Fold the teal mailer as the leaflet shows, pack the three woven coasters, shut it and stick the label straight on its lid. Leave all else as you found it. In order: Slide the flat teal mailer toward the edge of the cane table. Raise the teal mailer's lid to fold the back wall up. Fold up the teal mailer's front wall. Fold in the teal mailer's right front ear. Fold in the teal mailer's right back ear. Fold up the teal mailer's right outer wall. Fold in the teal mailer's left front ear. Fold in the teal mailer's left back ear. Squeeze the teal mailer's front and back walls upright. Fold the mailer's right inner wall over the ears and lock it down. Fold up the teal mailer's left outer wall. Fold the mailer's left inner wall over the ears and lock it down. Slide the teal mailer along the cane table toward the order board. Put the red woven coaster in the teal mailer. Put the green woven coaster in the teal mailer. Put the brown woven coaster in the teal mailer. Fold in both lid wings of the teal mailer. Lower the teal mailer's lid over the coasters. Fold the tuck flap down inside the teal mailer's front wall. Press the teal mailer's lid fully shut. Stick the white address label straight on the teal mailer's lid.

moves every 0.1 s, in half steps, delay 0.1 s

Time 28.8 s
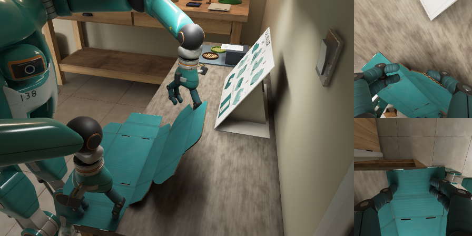C534 R456642353499600500402499520067t500458646i512542647m488542647e411549306 L507615436494600501561505421048t500534631i512468630m488468631e471546497

L414466517504500514500t500498501e488470539
L410480520504500514500e489476537
Rm500497501 L407492521503500515500t500499501
L410506520503500515500
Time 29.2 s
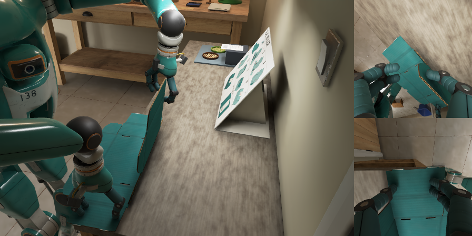C534 R456642353499600500402499520067t500458646i512542647m488542647e411549306 L487608440485599504559512421048t500533632i512468630m488468631e469539507

L411516518503500515500
L415532518503500515500
Ri500496500m500497500 L418546517503500515500t500499499
L426558515503500515500
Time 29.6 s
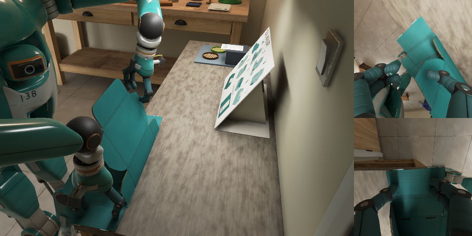C534 R456642353499600500402499520067t500457646i512542647m488542647e411549306 L467611445475597506558520421048t500533632i512468630m488468631e467541513

L437562512503502515500t500499500
L465542506t500500501
R497530496i500496501m500496501 L493512501501500503500t500501501
L526476494500500496500
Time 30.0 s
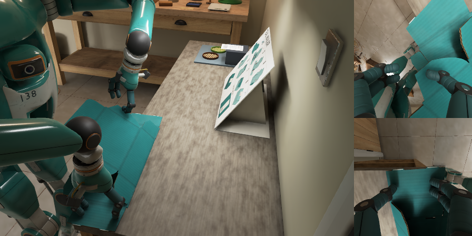C534 R456642353500600499402500520067t500457646i512542646m488542646e411549306 L454622448466594508555526421047t500533631i512468630m488468631e467548515

L555450486498500490500e499462493
L574442481498500487500
L581452480498500487500t500501500
R497532496 L586466480498500487500
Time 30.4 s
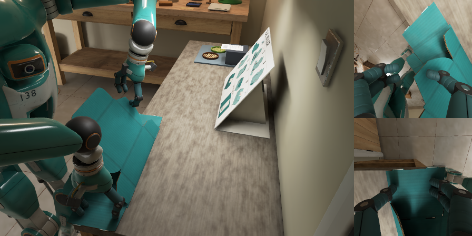C534 R456642353500600499402500520067t500457646i512542646m488542646e410549306 L463613446472596506557522421048t500533632i512468630m488468631e467542514

L591476478498500487500t500501500
L593488479498500487500
L594500478498500487500
L591514478498500487500t500500499
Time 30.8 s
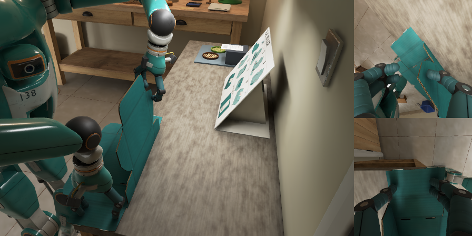C534 R456642353500600499402500520067t500457646i512542646m488542646e410549306 L485608441482598504559514421049t500534632i512468630m488468631e469540506

L589524486498500487500t500499498
L575526522t500499498
Ri500496502m500496502 L555522559500502496500
L522518569498512495500
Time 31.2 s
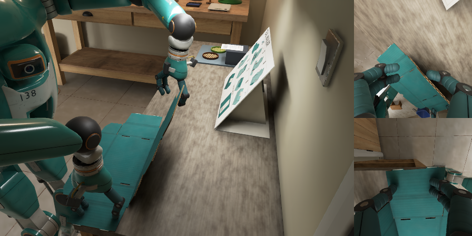C534 R456642353500600500402500520067t500457646i512542646m488542646e410549306 L500611440488599503560510420048t500534630i512468630m488468631e470543503

L490518556496524491500
R497534496 L467516537496530491500e480488559
Rm500497501 L455514526496532491500
R497532496 L452512517496530491500
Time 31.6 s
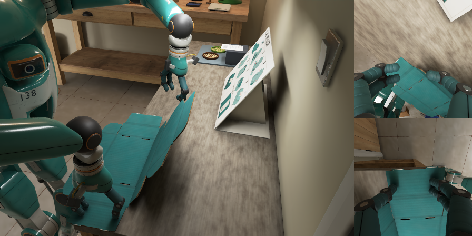C534 R456642353499600500402499520067t500457646i512541647m488541647e411549306 L500615453494600502548505412048t500533630i512468630m488468631e466543515

L456510515498526492500
Ri500497501 L472508510498518495500
L489504503
L498502499500504500500
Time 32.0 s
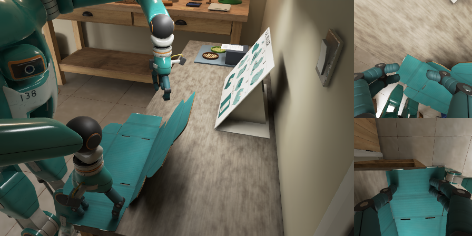C534 R456642353499600499402499520067t500457646i512541647m488541647e411549306 L491617457501600500531500405048t500533630i512468630m488468631e463541524

Rt500501500
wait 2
Rm500497500
Ri500497500
L506504497
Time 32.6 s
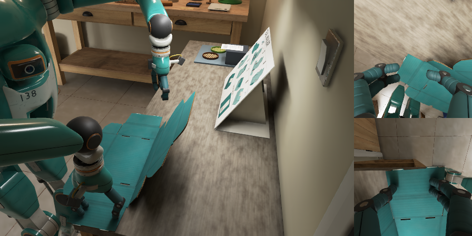C534 R456642353499600500402499520067t500457645i512541647m488541647e411549306 L490617457501600500529500404048t500533630i512468630m488468631e462541524

Rm500497500
Ri500497501m500497501
hold
hold
R497516496
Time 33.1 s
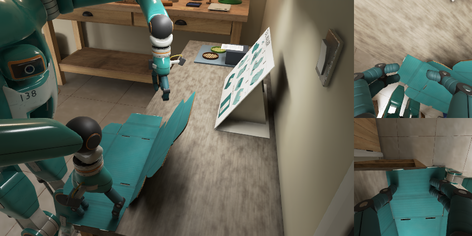C534 R456642353500600499402500520068t500457645i512542646m488542646e411549306 L490617457501600500529500404048t500533630i512468630m488468631e463541524

R496500498m500498501
R502472505498502492500i500498501
R508446518497500485500
R515450544497500485500t500499500i500502500m500501500
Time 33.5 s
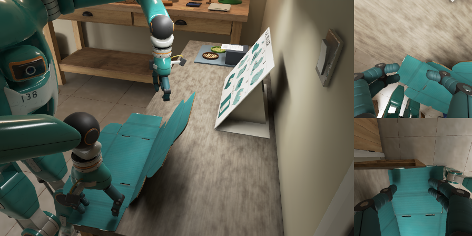C534 R457638354503600499402503521065t500458646i512539647m488540647e410548305 L491617456501600500529500404048t500533630i512468630m488468631e463542524

R523476567499500486500t500499500m500502500
R531492578499498486500e552504543
R533496579496500486500
R532496581496500486500
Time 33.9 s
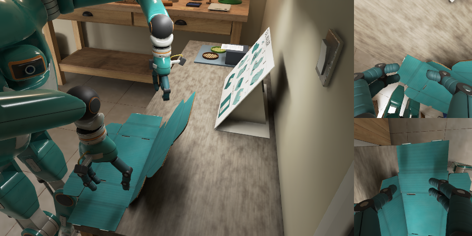C534 R462632368514599497403515520067t500457646i512541647m488541647e416546310 L491617456501600500529500404048t500533630i512468630m488468631e462541524

R530496580499498486500
R528498574499498486500
R526498566499500488500
R518498543499500493500
